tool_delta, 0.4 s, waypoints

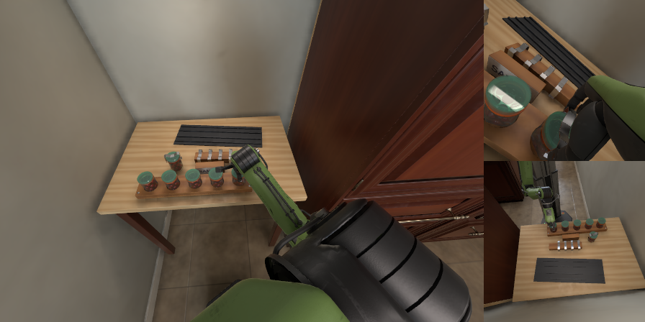R -16 600 442, 2 100 0, -13 0 99, 40, tips 14 9 124, 16 84 125, 6 45 63, -10 43 56. Base. Camera 699, 0 77 64, 100 0 0

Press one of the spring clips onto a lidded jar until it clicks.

R500500526501500498485t503536493i503464492m500500500r500500500 B500500500
